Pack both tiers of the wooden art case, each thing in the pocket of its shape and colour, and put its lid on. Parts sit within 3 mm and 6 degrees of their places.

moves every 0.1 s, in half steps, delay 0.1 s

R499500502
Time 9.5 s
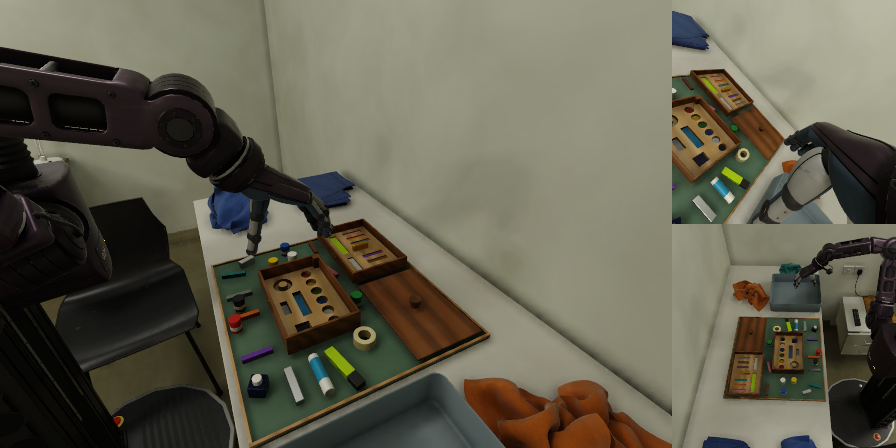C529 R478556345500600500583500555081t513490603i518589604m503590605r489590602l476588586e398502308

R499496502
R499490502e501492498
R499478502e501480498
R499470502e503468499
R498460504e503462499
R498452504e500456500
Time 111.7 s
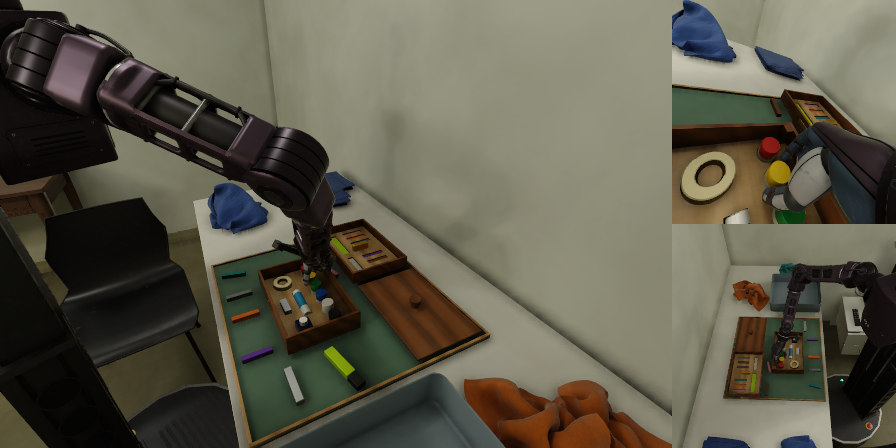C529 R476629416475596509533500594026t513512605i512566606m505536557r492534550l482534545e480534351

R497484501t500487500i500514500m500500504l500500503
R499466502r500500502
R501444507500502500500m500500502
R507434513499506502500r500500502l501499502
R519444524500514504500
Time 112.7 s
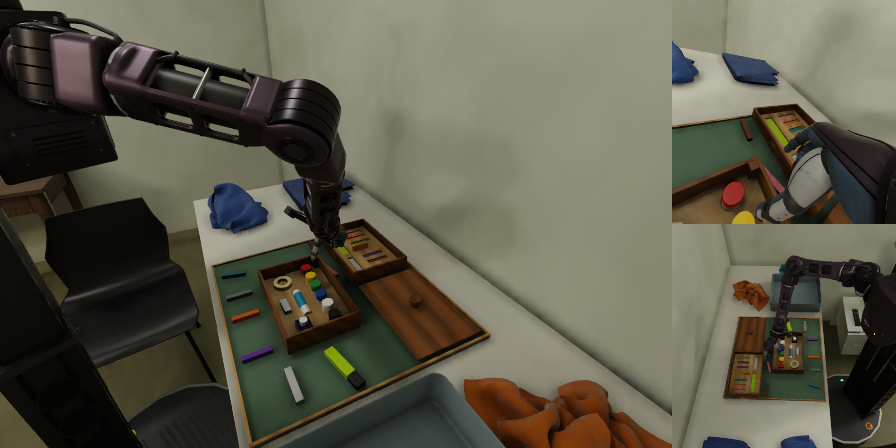C529 R487615428472594518555501584046t513499604i512580606m505536562r492534556l482532550e485521361

R555500563508538506500
R554500560508538506500e494512555
R554502560508538506500e491514561
R554510560509538505500e485524564
R549530557509536505500e473546565
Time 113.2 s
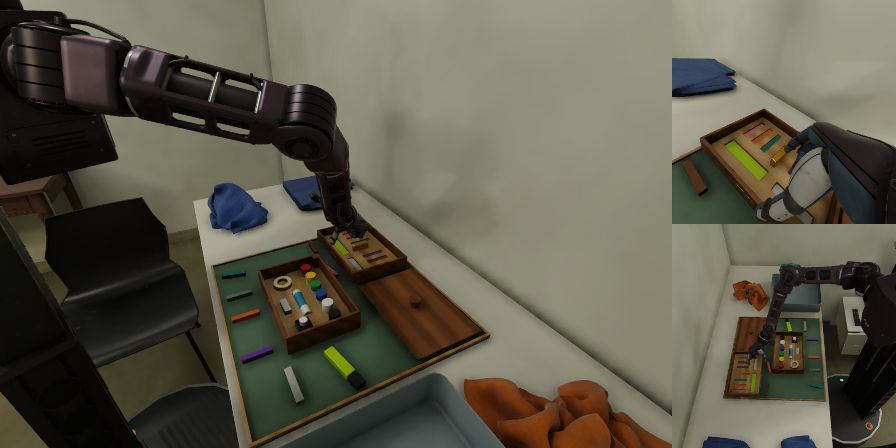C529 R502615444474591533579501561046t513499604i512580606m505536562r492534556l482532550e483526376

R540546548507530504500
R527546534504522500500
R517534520503514499500
R505518507
hold
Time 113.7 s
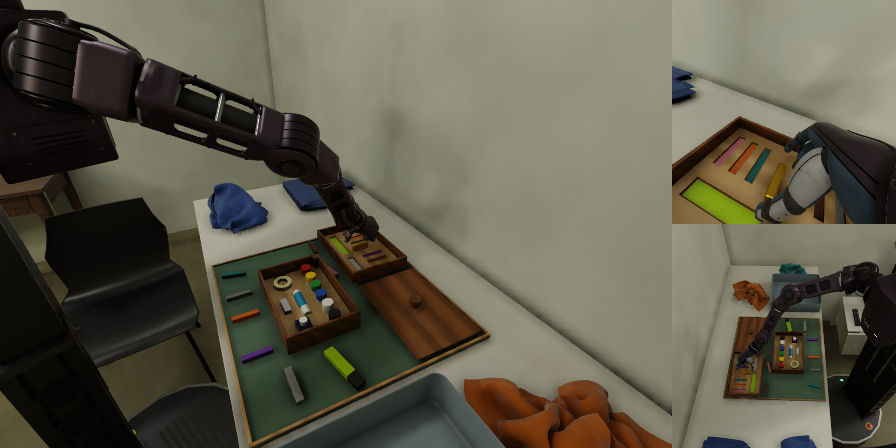C529 R510625454479588542590501544046t513499604i512580606m505536562r492534556l482532550e475538386

hold
hold
hold
R497516501t500502500i500499500
R498532499501500498500t500505500i500497500
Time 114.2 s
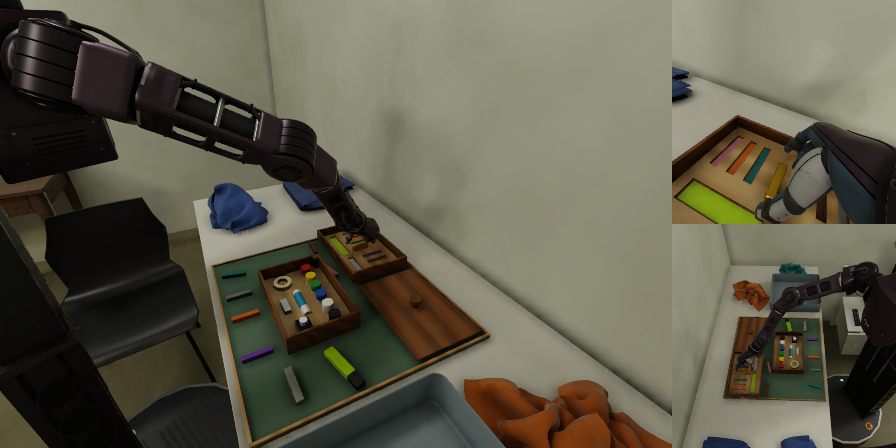C529 R510626454479588542590500544046t513500604i512580606m505536562r492534556l482532550e474540386

R498536499
R499524497t500505500i500497500
R496512498500502500500t500504500i500497500
Rt500504500i500497500
Rt500503500i500497500
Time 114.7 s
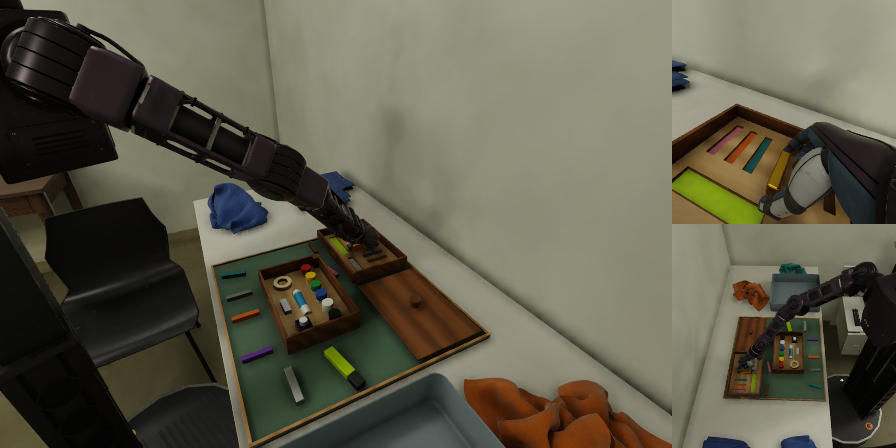C529 R510632454480588542590500543037t513506604i512575606m505536562r492534556l482532550e469548386

Rt500503500i500497500
Rt500503500i500497500
Rt500503500i500497500
Rt500504500i500497500
Rt500499500i500497500
Ri500497500
Rt500504500
R498498499t501512499i501491499m500500498r500500498l500500498
Rt501518498i502485498m500500497
Ri502485498r500500497
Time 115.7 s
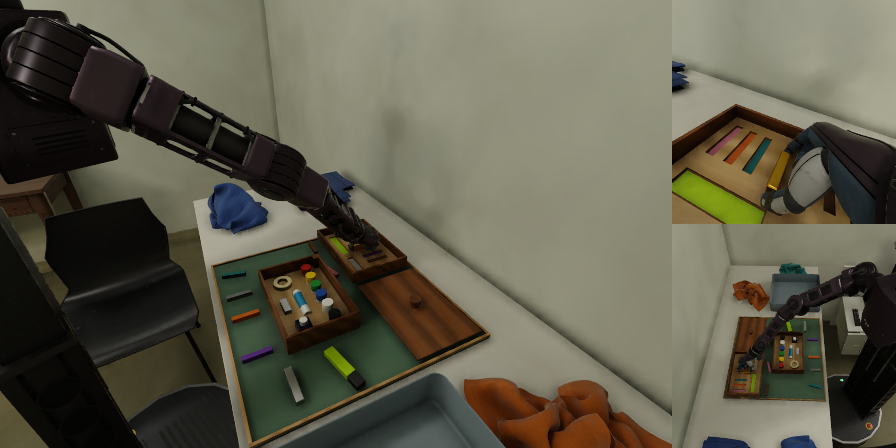C529 R510632454480588542590500543030t513510605i512569606m505537562r492534555l482532550e469548386

Rt501519497i501483497m500500497l501500498
Rm500500497r500500498
Rr500500498l501500498
Rm500500497r500500498l500500498
hold
Rm500500498r500500498l500500498
R498496499m500500498r500500498
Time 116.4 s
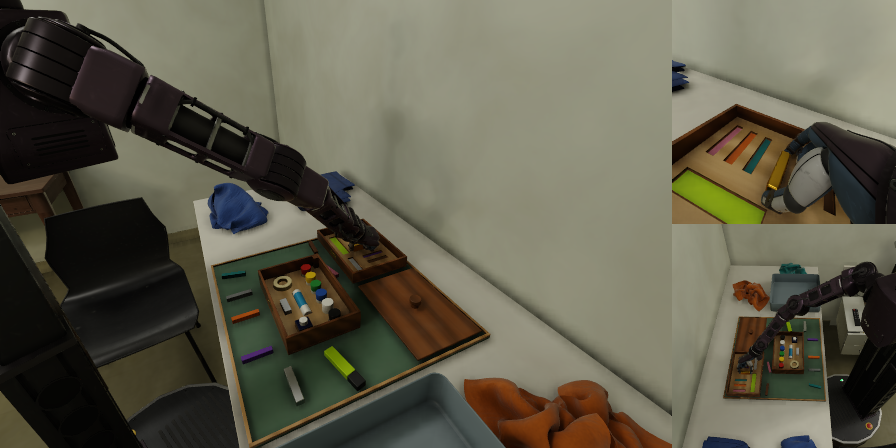C529 R510632454480588542590500543029t512511605i512568605m505537555r492533550l483533545e469548386

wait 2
Rm500501499r499501499l500501499
hold
R498494499
R497484501
R496468500r500501499l500501499
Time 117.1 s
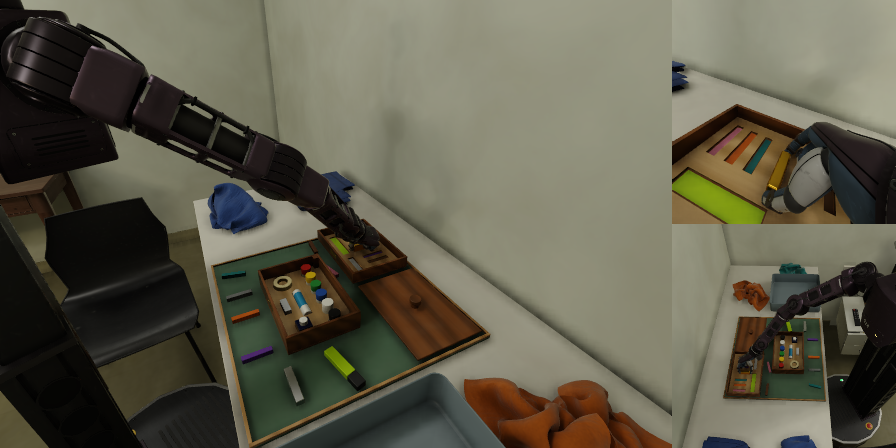C529 R510632454480588542590500543029t512511604i512568605m505538553r491534548l482534544e469548386

R491444491
R482422475
R470416450
R457424432
R447446420
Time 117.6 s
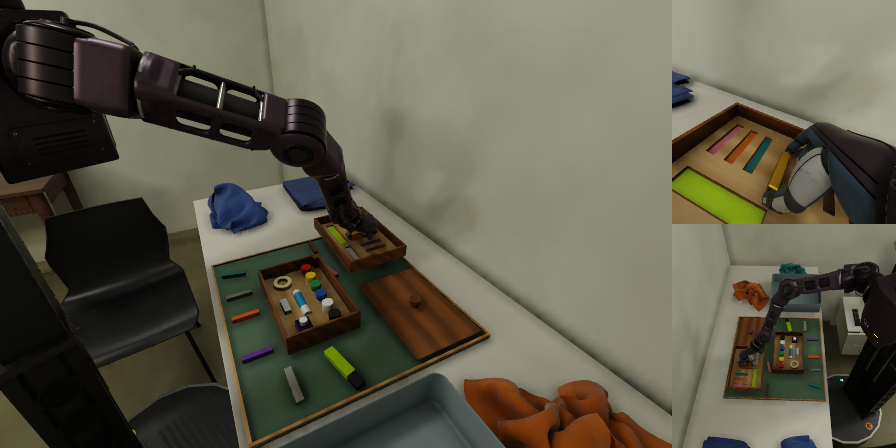C529 R508618449480588543590499543029t512511604i512568605m505538553r492535547l482535543e481528381

R442468418
R438486416e509488414
R440494417e500506405
R440496417e492514399
R441496415e485516400
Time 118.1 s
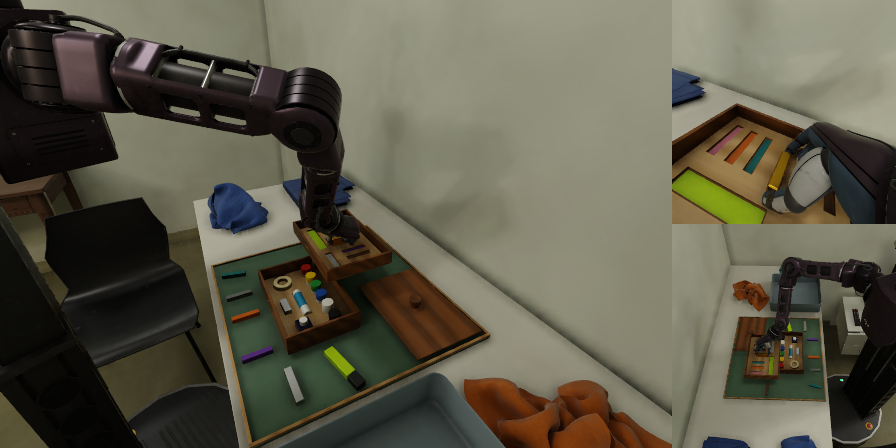C529 R494611428480588542590500543029t512511604i512568605m505538553r492535547l482535543e486518361

R443496416e479514406
R443500416e475512410
R446510422e475514431
R451522429e477516445
R465528450e481522467
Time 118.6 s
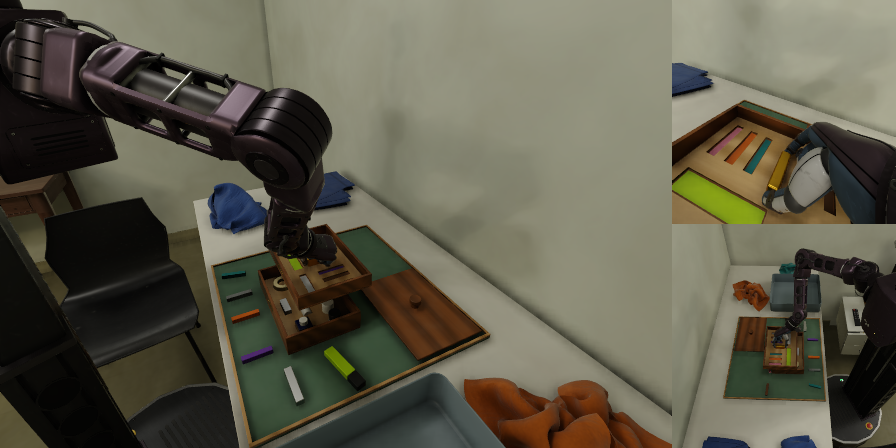C529 R479612405480588542590499543029t512511604i512568605m505538553r492535547l482535543e480522336

R476528467
R488516485
hold
hold
hold
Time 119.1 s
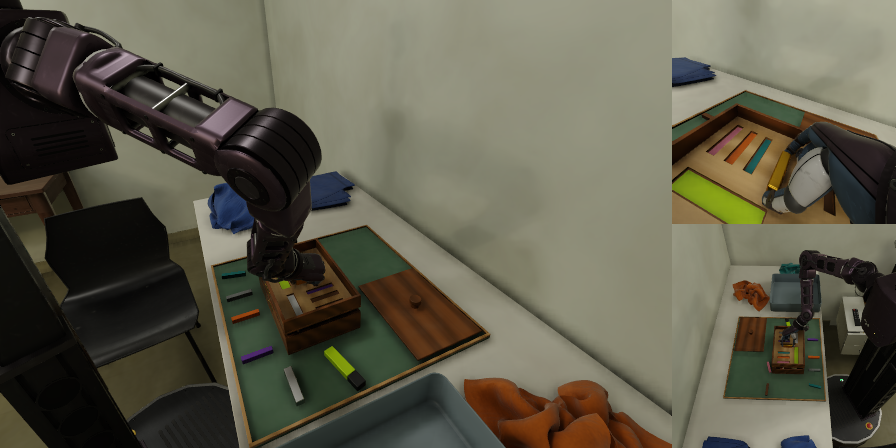C529 R475617399480588542590500543029t512511604i512568605m505538553r492535547l482535543e478525334

hold
R499500502
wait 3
R498500504
R497500505
R497504505
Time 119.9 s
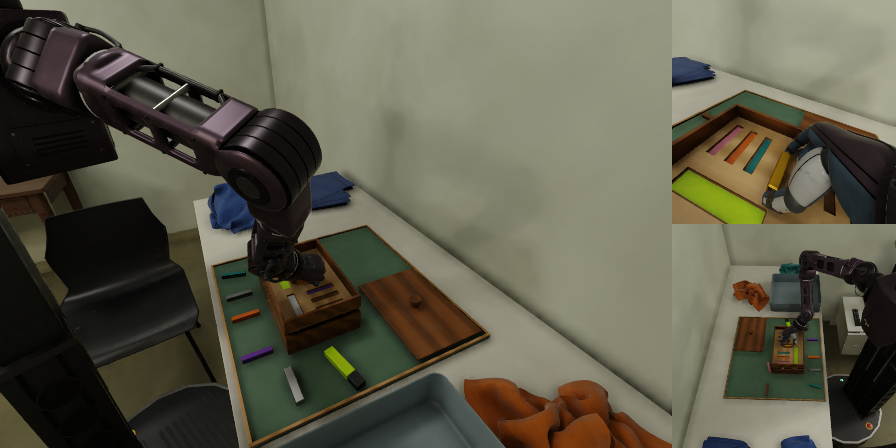C529 R475617399480588542590500543029t512511604i512568605m505538553r492535547l482535543e479526335

R496506503
R497508501
R500508500
R500508500
R497508501
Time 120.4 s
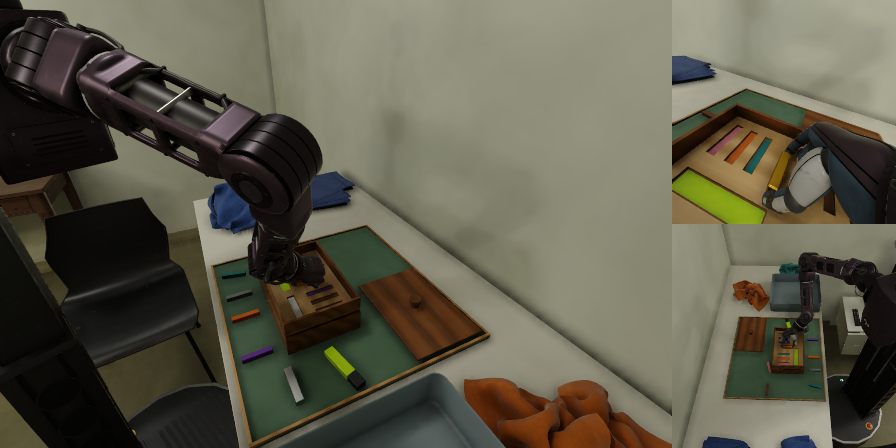C529 R475620400480588542590500543029t512511604i512568605m505538553r492535547l482535543e479527336

R497506501
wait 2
Rt502514498i502487499r500501500
Rt501505500i501496500
Rt500499500i500501500r500499500
Rt499497500i499503500r500499500
Rt499495500i499505500
Rt500491500i500508500m500499504r500500503l500499501
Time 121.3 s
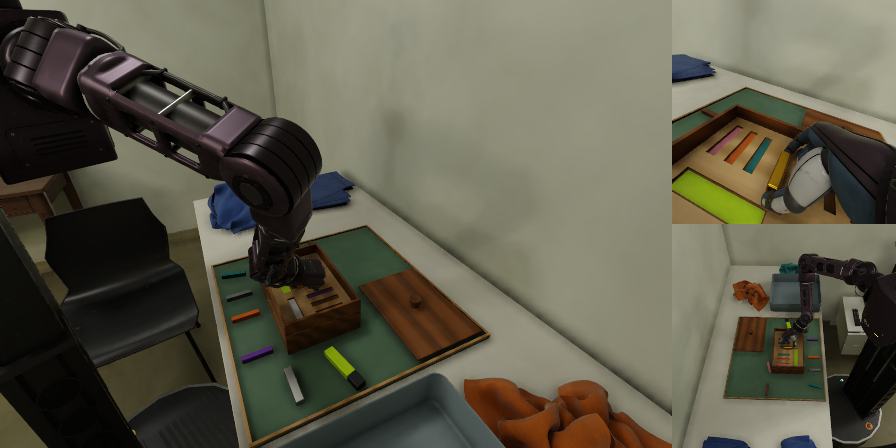C529 R475621400480588542590500543033t512509605i512571605m505538553r492534547l482535543e478528337

Rt501493500i501505500m500499506r500499503l500499504
R499496502t501496500m500499506r500499506
R499482502m500500505
R497468501m500500504l501499503
R497466501t500501500r500500502
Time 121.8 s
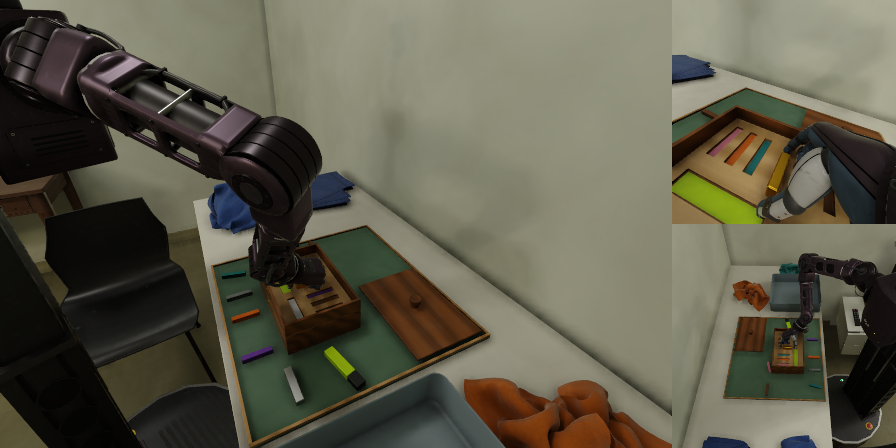C529 R475619400480588542590500543043t513501605i512577605m505536560r492533553l482533547e479526335

R497470501
R496482503l500500501
Rl500500501
hold
R499500502l500500501
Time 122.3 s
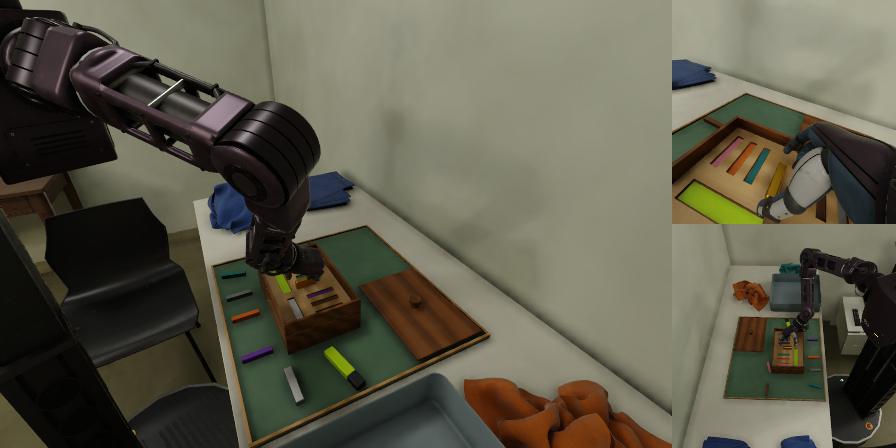C529 R475614400480588542590500543042t513502605i512577605m505536562r492533555l482532549e478523333

hold
R499494502
R499482502
R499466502
R500448500
R497444501
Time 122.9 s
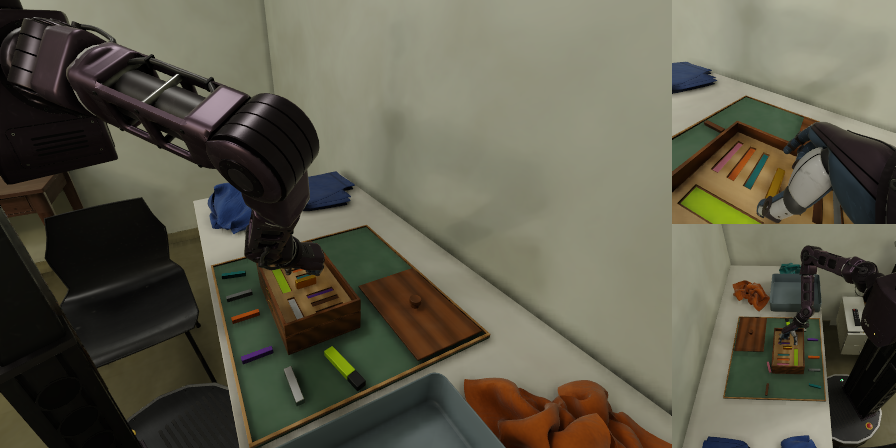C529 R475609400480588542590500543042t513502605i512577605m505536562r492533555l482532550e478521331

R497454501
R497472501
R499488502
hold
hold
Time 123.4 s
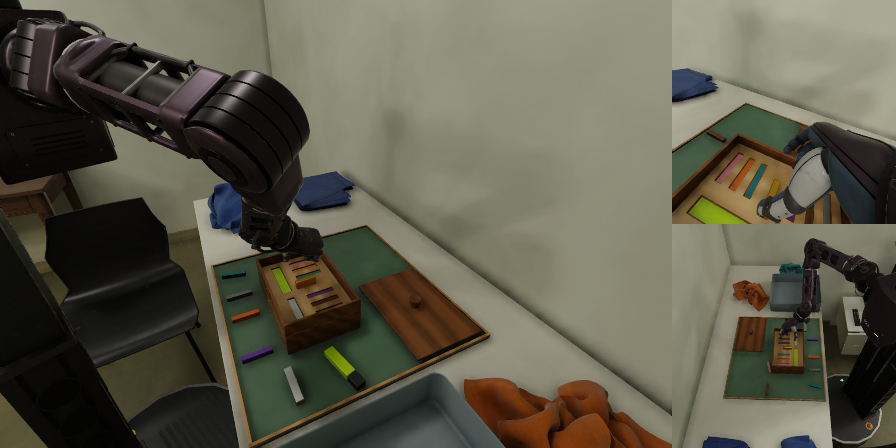C529 R475601400480588542590500543042t513502605i512577605m505536562r492533555l482532550e477516326

hold
hold
R498498508503498499500
R497494523507494499500
R493488544514488503500
R485482567521480504500
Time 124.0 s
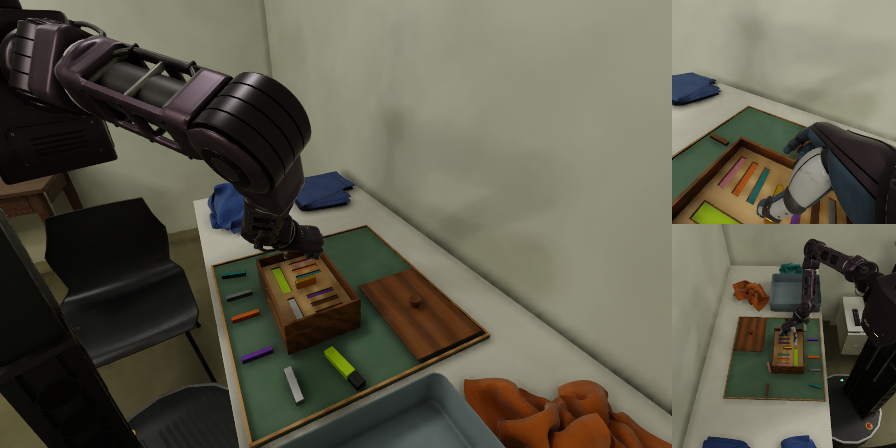C529 R475600402479587545589498546042t513502605i512577605m505536562r492533555l482532550e477516326

R478476585527472505500
R469472599529464506500
R457470604529456509500
R447472605525450509500
R440476602518448509500e512532563
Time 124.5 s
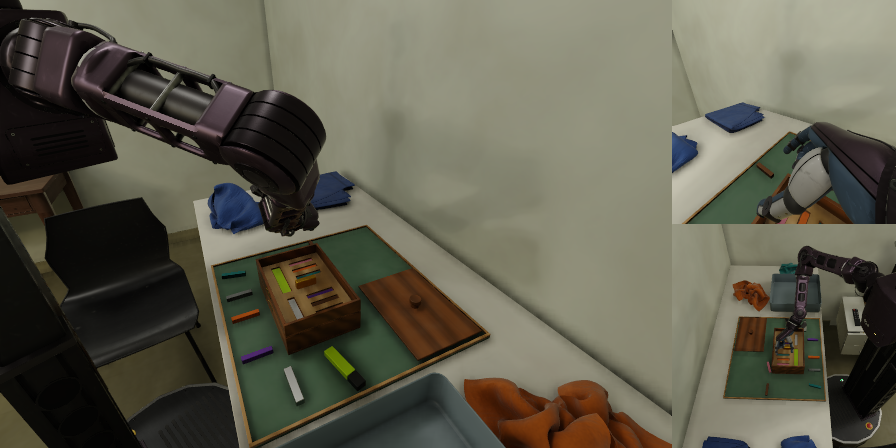C529 R465593428455572553569489572042t513502605i512577605m505536562r492533555l482532550e481523338

R437484595510448507500e509534568
R442494589499450502500e504540570
R453510581489456494500e497546571
R468518578483466489500e492548572
R493528578476482481500e486546574
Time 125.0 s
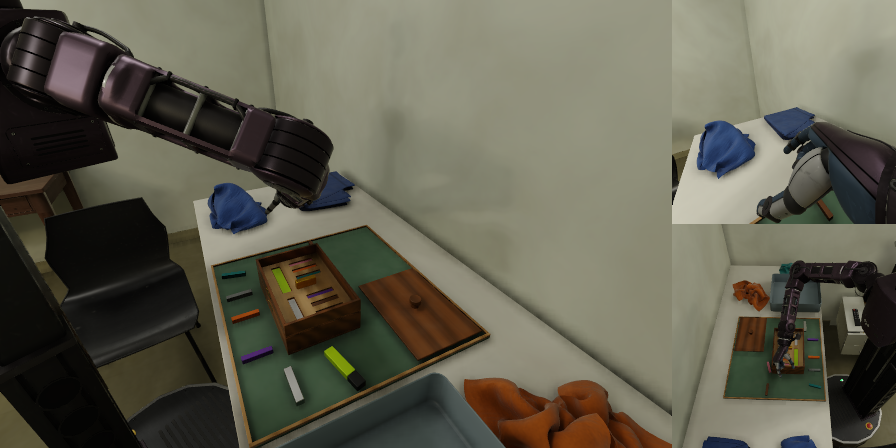C529 R452593448438571532537491592042t513502605i512577605m505536562r492533555l482532550e482531353

R514530577472498476500e482544574
R536530578471516474500e476544571
R554524573474530473500e472544567
R564518567475542474500e468540560
R570510559480552474500e467538559
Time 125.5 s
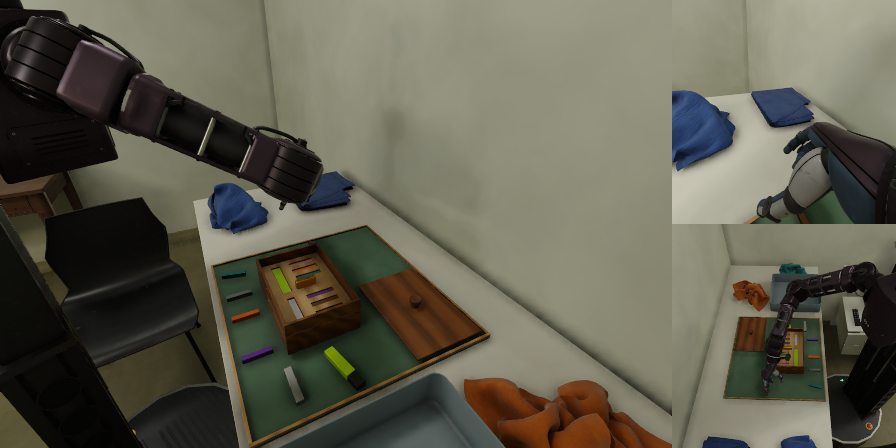C529 R460600466455588517544505590042t513502605i513577605m505536562r492533555l482532550e476542371

R572506547483558476500e466534552
R568500533488558480500e465530545
R560498523491556482500e466526539
R552496513495550484500e472522533
R540496505498542487500e476518524
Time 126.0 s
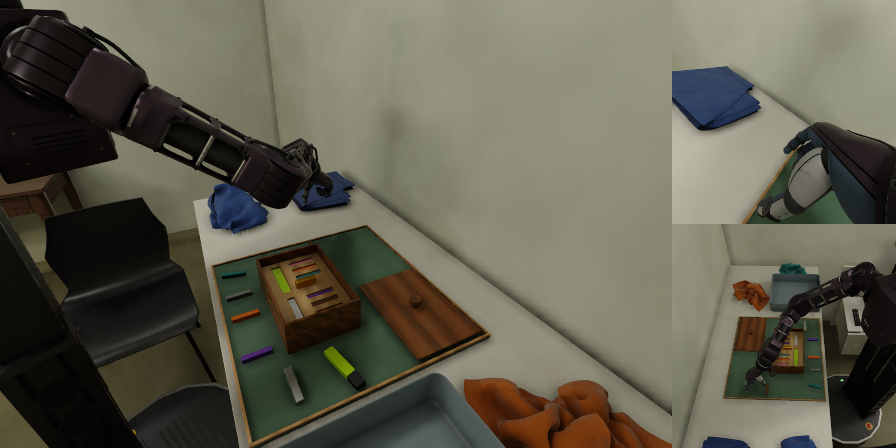C529 R478601476480595522582505557042t513502605i513577605m505536562r492533555l482532550e468550384

R530496502498534490500e482512518
R518496500499522493500e486506513
R507498499500512496500
hold
R498500499
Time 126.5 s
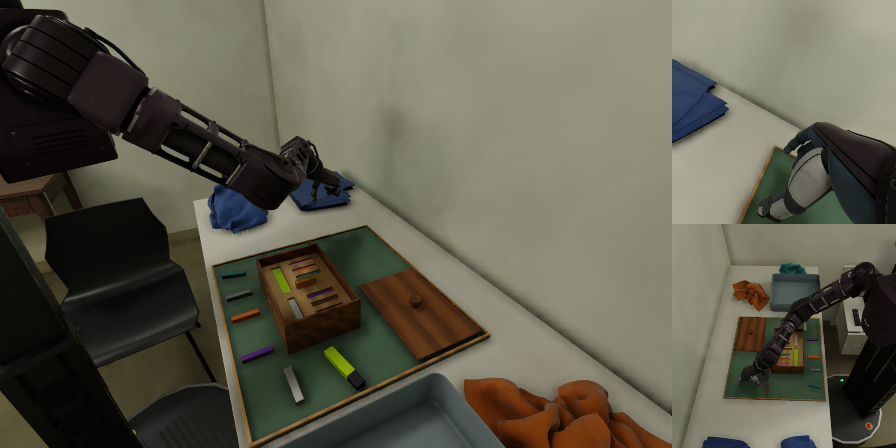C529 R485601477490596524593500538042t513502605i513577605m505536562r492533555l482532550e463553389

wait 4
R496498498
hold
R496498498
hold
hold
R493510496t500504500i500496500
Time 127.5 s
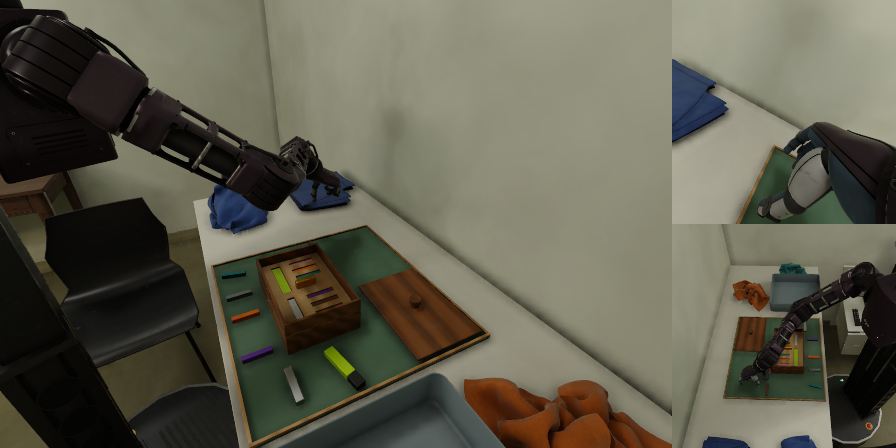C529 R485601476490597524592500538042t513502605i513577605m505536562r492533555l482532550e464553388

R489524487t500511500i500489500
R481546476i500489500
R474564464t500510500i500489500
R467578456t500508500i500495500
R462580451t500501500i500495500
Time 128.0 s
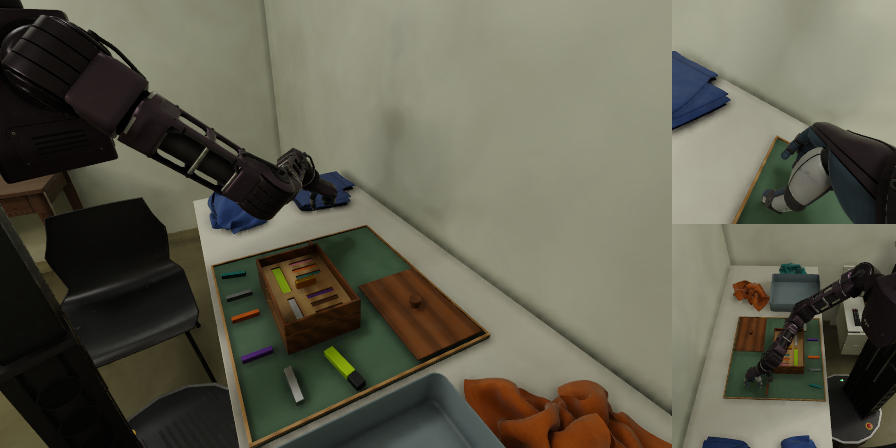C529 R481612471490597524592500538024t512514605i513564606m505536562r492533555l482532550e460559383

R464580452t500502500
R470574457498500499500i500496499e481524472
R478558468t501508498i501491498m500500499r500501499l500501499
R485538481t500502500i500501500m499500500r500501501l500501500
R491518491i500503501m500500501r500500501
